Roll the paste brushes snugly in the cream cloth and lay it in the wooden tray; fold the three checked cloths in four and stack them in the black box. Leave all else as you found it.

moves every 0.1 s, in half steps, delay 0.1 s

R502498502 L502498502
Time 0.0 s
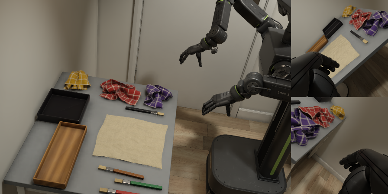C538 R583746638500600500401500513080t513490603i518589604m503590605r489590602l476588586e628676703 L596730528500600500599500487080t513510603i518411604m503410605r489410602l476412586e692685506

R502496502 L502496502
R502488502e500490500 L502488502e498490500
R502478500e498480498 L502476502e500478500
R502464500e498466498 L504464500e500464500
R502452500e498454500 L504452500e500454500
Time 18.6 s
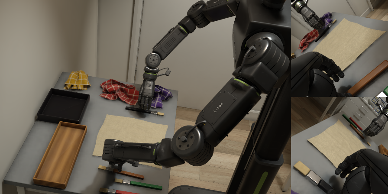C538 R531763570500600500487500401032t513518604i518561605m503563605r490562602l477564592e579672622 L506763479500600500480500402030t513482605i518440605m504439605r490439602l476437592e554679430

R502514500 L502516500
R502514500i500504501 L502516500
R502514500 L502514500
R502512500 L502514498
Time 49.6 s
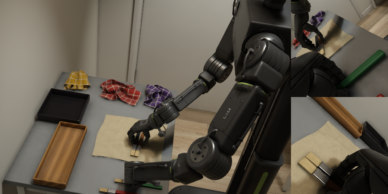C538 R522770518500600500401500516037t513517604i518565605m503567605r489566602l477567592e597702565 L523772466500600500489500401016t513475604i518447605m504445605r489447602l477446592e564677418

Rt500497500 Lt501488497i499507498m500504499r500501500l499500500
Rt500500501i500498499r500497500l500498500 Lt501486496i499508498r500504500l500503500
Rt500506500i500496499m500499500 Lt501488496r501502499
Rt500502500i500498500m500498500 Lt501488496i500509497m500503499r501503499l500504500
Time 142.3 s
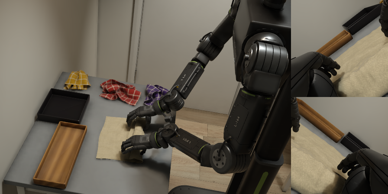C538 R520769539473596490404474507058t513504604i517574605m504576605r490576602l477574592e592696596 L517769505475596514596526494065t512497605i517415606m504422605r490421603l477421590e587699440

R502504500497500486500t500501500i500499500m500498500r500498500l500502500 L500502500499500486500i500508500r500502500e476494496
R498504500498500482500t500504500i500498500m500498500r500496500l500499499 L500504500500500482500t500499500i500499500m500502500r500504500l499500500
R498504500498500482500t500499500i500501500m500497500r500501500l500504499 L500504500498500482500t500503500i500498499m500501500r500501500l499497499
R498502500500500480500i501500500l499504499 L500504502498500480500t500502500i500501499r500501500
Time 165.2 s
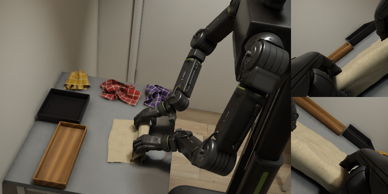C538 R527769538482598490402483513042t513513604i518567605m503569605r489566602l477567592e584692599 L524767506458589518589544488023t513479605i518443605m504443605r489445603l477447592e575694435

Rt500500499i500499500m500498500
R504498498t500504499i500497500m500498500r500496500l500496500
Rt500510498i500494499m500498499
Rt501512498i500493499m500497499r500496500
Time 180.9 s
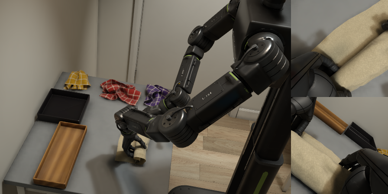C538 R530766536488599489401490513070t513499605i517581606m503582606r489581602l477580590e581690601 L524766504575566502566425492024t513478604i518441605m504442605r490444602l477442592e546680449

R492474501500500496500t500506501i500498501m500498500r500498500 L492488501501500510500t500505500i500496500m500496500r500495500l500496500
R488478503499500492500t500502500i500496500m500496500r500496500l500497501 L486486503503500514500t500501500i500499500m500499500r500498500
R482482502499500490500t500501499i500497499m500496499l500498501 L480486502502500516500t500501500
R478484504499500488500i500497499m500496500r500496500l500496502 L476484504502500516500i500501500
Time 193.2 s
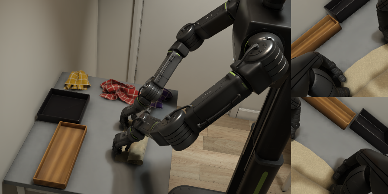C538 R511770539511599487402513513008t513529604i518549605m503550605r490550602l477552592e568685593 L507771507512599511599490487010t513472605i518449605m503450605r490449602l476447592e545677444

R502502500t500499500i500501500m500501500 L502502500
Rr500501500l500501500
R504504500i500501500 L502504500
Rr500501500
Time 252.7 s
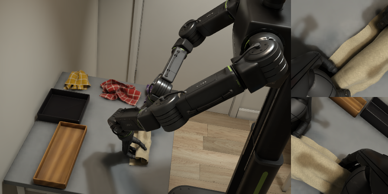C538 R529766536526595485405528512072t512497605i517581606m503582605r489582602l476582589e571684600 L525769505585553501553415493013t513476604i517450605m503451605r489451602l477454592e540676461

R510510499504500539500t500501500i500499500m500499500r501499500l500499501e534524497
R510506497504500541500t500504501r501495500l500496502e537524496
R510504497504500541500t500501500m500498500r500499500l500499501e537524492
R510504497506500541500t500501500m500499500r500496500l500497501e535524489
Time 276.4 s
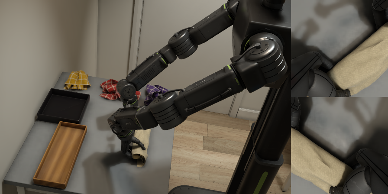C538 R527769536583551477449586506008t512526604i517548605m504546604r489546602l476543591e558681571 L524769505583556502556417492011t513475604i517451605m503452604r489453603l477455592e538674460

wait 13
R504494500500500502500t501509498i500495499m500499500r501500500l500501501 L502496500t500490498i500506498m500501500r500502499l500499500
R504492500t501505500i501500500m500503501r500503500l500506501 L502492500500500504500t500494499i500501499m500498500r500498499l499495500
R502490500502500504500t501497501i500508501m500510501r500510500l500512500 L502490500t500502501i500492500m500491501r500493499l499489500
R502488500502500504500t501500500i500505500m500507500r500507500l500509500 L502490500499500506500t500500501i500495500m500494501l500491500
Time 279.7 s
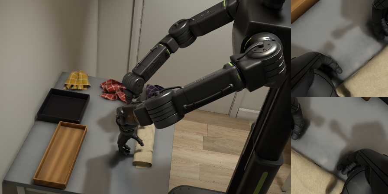C538 R521764537563575480425565510054t512506605i518573605m503572605r489573602l477574592e559678588 L518765505562578504578438490052t512493605i518428605m503428606r489427602l477427592e534665451

R516494500503500534500t500493500i500507500m500508500r500507500l500507497 L514496499505500535500t500508500i500493500m500493500r500493500l500493498
R518496500503500534500t500497500i500503500m500503500r500503500l500504499 L516496502507500535500t500504500i500497500m500497500r500497500l500499500
R516496500503500534500t500492500i500508500m500508500r500507500l500507497 L516496502507500535500t500508500i500492500m500492500r500492500l500494497
R516496500505500535500t500496500i500503500m500503500r500503500l500503499 L516498504507500535500t500504500i500496500m500496500r500496500l500497498
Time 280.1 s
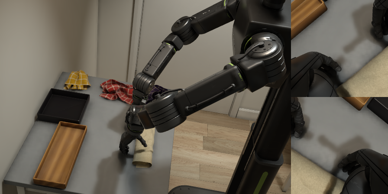C538 R522764537548586482414550511067t512500605i518579606m503579605r489580603l477581589e562678595 L519765505547588506588454488066t512500605i518422606m503421606r489421602l477421590e534664447

R514492501505500535500t501494500i500505500m500506500r500506499l500504498e520504526 L514498505505500535500t501506499i500494499m500493499r500494500l500494497
R514486505504500537500 L513498509505500533500
R513478509504500537500l500502499 L515500514505500533500i500496500m500496500r500496500
R513472511504500537500t500499500i500501500m500502500 L516502520505500533500e522530498
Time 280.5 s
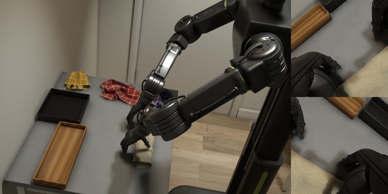C538 R523763538530594484406532512080t513493604i518586605m503586605r489586602l477584588e565679600 L521765506530595508595471487080t513507604i518415605m503414605r489414603l477416588e537667442

R512466517504500537500m500501500 L514504523505500533500t500502499l500497499e522532504
R512460521504500537500t500501500i500499500m500499500l499500500 L514504525505500531500t500502500e521532510
R509454531505500533500t500504501l500499500 L513504527503500528500e518532518
R506448541505500527500t500501500r500498500l500499501 L511504529500500524500
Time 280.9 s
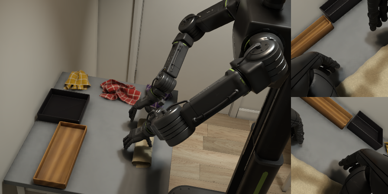C538 R525758540511599487402513512079t513493604i518584606m503586605r489586602l476585587e570680606 L522766510514599510598488487080t513509604i518413605m503413605r489412603l477414587e541672442

R500442556508500523500t500503501 L511504531496500522500
R497436568508500521500t500508501i500501500m500499500r500498500l500499501 L511506533494500520500
R496434576510500521500t500501500i500502499m500498500l501500500 L509506529494500518500
R496434576510500519500t500502500i500504499m500499500r500497500l500497501e524456561 L509506527494500518500t500499500
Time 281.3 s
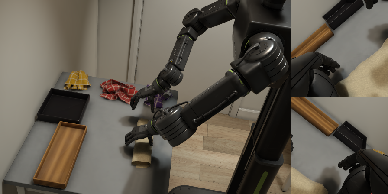C538 R524750547499599490401500513073t513497605i518581607m503585605r489585602l476584588e575677614 L523766514503600508599498487080t513509604i518413605m503413605r489412603l477413586e543677447

R497440570510500517500t500497499m500499500l500499501e521456554 L506506519494500516500
R498444564511502513500t500502499i500501499m500496500r500495500l500496502 L505508515495500512500
R498452558511502511500 L505510511495500508500
R499454554511502509500t500503500i500496500m500495500r500495500l500496502 L503510508495498506500r500501500l500501501
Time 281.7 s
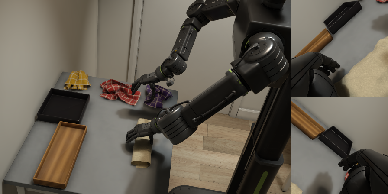C538 R523739560489599496401489513070t513499605i518583606m503582605r489580602l477581589e578670623 L524768518495600505599506487080t513508604i518413605m503413605r489412603l477413586e545680451

R499458552509500509500t500503500i500497500m500495500 L503510506493498505500
R499462546509500509500i500497500 L504510504
R501474532i500497500 L504508500496500504500
Ri500497500
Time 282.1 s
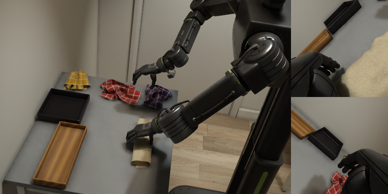C538 R522733569484599501402484512062t513503605i518579606m503576605r489576602l477578591e582665629 L524770519492600502599508487080t513508604i518413605m503413605r489413603l477414587e546682455

R501492506i500499500
Rt500505500m500498500
Rt499500500m500499500
Rt500502500 L500498500
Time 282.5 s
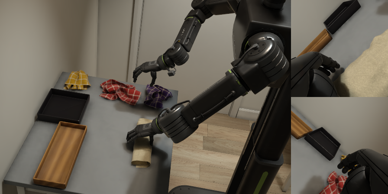C538 R522732570483599502402483512059t513505605i518577606m503575605r489576602l477578591e583664630 L524770519491600501599509487080t513508604i518413605m503413605r489413603l477414587e546682455

R502500498t500498500i500498500
hold
hold
R502500496 L500498498
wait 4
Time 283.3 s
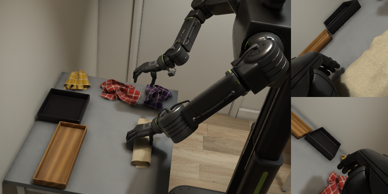C538 R522732570483599502402483512059t513503605i518576606m503575605r489576602l477578591e583664630 L524770519491600501599509487080t513508604i518413605m503413605r489413603l477414587e546682455

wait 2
R503512488498500500500t500498500i500502500m500502500r500502500l500501499 L502494498m500501500
R504526476496500498500t500496500i500503500m500504500r500503501l500503499 L504490496502500500500t500501500i500499500m500499500r500498500l500499499
R508538465494500495500t500495500i500505500m500505500r500505500l500504498 L504488496t500502500i500498500m500497500r500497500l500498499
R508544457494500495500i500503500r500503500l500502499e481528470 L505488492504500500500
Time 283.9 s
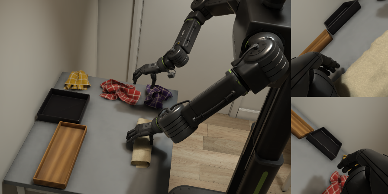C538 R523733569483599501402483512063t513502605i518577606m503577605r489578602l477578590e583665629 L524769519491600501599509487080t513509604i518413605m503413605r489413603l477415587e546682455

R511550449492500495500t500496500i500504500m500504500r500504500l500503499 L507488489506500499500t500501500
R512556441491498493500t500497500m500504500 L508488481506500497500
R515560433491498493500t500496500i500504500m500504500r500504500l500506497 L509490471507500495500
R517562427491498493500t500497500m500503500l500504498 L510492465507502495500e494484461
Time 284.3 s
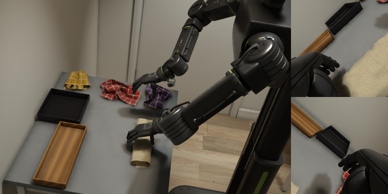C538 R524743560487599496402487513074t513496605i518583606m503583606r489583602l477582589e580671624 L525767517492600504599508487080t513510603i518411604m503410605r489410603l477413586e546681452

R515562427491500493500t500496499i500504499m500504500r500504500l500504498 L508494461509502495500
R515560429491500493500r500504500l499504498 L506494460509500495500
R513558433493500493500e486540442 L504496462
R512554437t500498500i500502500m500502500l500502499e488536442 L503498466506500497500
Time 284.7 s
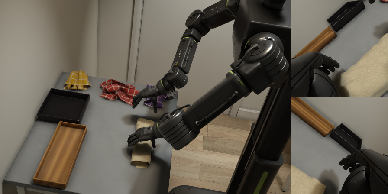C538 R526753549491599492401492513080t512492604i518587605m503587606r489588602l476586587e578679615 L526766511495600509599506487080t513510603i518411604m503410605r489410603l477413586e545679445

R512552441496500496500e490532443 L503502468
R511550447r500501500e493532447 L503506470504500496500
R508546457496500496500t500499500m500501500e495526453 L503508474504500496500
R507540467 L502508482
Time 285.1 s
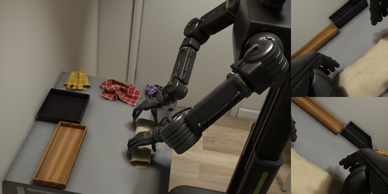C538 R528760540493599490401494513080t512490603i518587605m503589606r489589602l477587586e577684606 L526767507497599511599505487080t513510603i518411604m503410605r489410603l477413586e546677440

R504534478 L501508488
R503530486i500502499l500501500 L500508496
R503528494 L500510498
R502524496 L500510500
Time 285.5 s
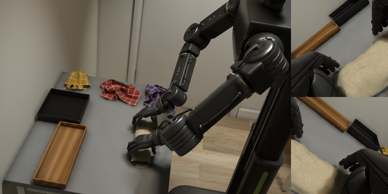C538 R528767536494599489401496513080t512489603i518587605m503589606r489590602l477587586e577687601 L526768505498599512599504487080t513510603i518411604m503410605r489410603l477413586e547677438

R502522498 L502512500
R500516500 L502512500
R500510500 L502510500
hold
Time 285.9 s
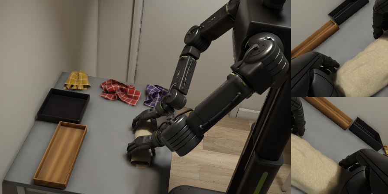C538 R528770536494599489401496513080t512489603i518586605m503589606r489590602l477586587e577689598 L526770505498599512599504487080t513510603i518411604m503410605r489410603l477413586e548678439

R502502500
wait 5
R502498502 L504498500
hold
hold
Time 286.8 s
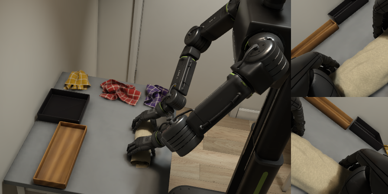C538 R528771536494599489401496513080t512489603i518586605m503589606r489590602l477586587e577689598 L526771505498599512599504487080t513510603i518411604m503410605r489410603l477413586e548679440

R502498500 L502500500
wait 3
Rt500507501i500499500m500498499r501497500l500497502 Lt500498501i500506501m501503500r500502500l500502501
Rt500513501i500494500m500492499r501492500l500493504 Lt500492501i500512501m501509500r500508500l500506503
Rt500515501i500491500m500489500r500488500l500490505 L502498500500500498500t500489501i500514501m500512500r500511500l500508504
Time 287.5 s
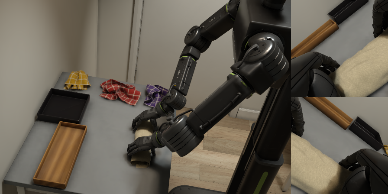C538 R528771536494599489401496513080t512491604i518584606m503589605r489589602l477586587e577689598 L526771505498599512599504487080t513510603i518413605m503411605r489411603l477413586e548679440

R502500500500500498500t500512500i500493499m500487500r500488500l500490503 Lt500489501i500512500m500512500r500511499
Rt500512500i500492499m500487500r500488500l500489502 L500500500i500512500m500512500r500511500l500507503
Rt500513500i500490500m500488500r500488500l500488500 Lt500496499i500511500m500512500r500512500l500510502
Rt500514500i500489500m500488500r500488500 Lt500496498i500512500m500512500r500512500l500511501
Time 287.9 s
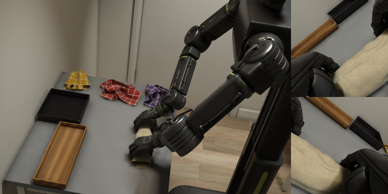C538 R528771536495599489401497513053t512508604i517574605m503573605r490574602l477571593e577689598 L526771505499599512599503487057t513497606i518430605m503426605r489425602l477422591e548678439

Rt500512500i500488500m500488500r500488500 Lt500493499i500512500m500512500r500512500l500512500
R502500500498500500500t501498500i500488500m500488500r500488500l500495499 Lt500490500i500506500m500512500r500512500l500511500
Rt502501499i500499499m500499499r500499499l500499500 L502500500500500498500t499492500i500502499m500506499r500505500l500510500
R502500500500500498500t502510499i500498499m500500499r500497499 Lt499499500m500504499r500506500l500505500
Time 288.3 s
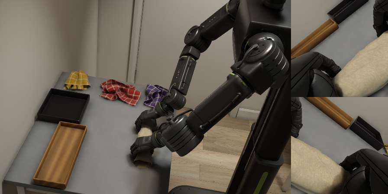C538 R528771536496599488401497513045t511504605i518561606m503562606r489562603l477561592e577689598 L526771505499599512599503487045t513496605i518439606m503439606r489440603l477439592e548679440

R502500500500500498500t502519498i500496498m500499498r500497499l500499500 Lt500493500i499507499r500507499l500505500
Rt501519498i500493499m500496499r500498500l500499500 Lt500486500i499510499m500504499
Lt501480499i499511498m500505498
R502500500r500498499 Lr501504499
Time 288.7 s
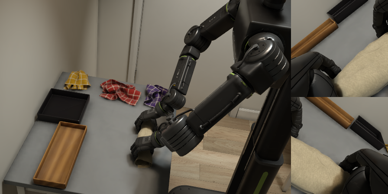C538 R529771536496599488401498512044t512507604i518564605m503564605r489564602l477561592e577689598 L526771505499599513599502487044t513498604i517441606m503441606r489443603l476445592e548678440

Rt502519498i499491499m500495499l500499500
hold
Rr500498500 Li500510498
hold
hold
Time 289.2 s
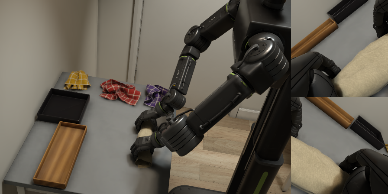C538 R529771536496599488401498513044t512507604i517564606m503564605r489565602l477560592e577689598 L526771505499599513599502487043t513497604i517441606m503441605r489443603l476445592e548678440

Ll500501500
hold
hold
hold
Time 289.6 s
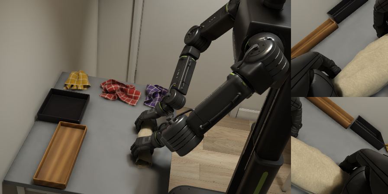C538 R529771536496599488401498513044t512507604i517564606m503564605r489565602l477560592e577689598 L526771505499599513599502487043t514497604i518441606m503441605r489443603l476446592e548678440

hold
hold
hold
hold
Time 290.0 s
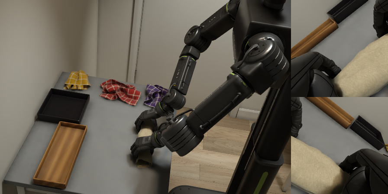C538 R529771536496599488401498513044t512507604i517564606m503564605r489565602l477560592e577689598 L526771505499599513599502487043t514497604i518441606m503441605r489443603l476446592e548678440

hold
hold
hold
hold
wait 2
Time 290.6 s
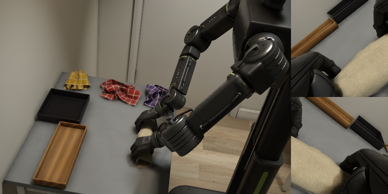C538 R529771536496599488401498513044t512507604i517564606m503564605r489565602l477560592e577689598 L526771505499599513599502487043t514497604i518441606m503441605r489443603l476446592e548678440

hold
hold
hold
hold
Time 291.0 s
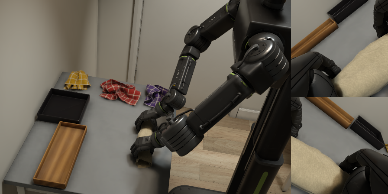C538 R529771536496599488401498513044t512507604i517564606m503564605r489565602l477560592e577689598 L526771505499599513599502487043t514497604i518441606m503441605r489443603l476446592e548678440

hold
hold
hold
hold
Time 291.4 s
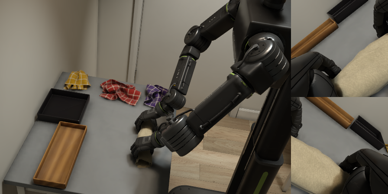C538 R529771536496599488401498513044t512507604i517564606m503564605r489565602l477560592e577689598 L526771505499599513599502487043t514497604i518441606m503441605r489443603l476446592e548678440

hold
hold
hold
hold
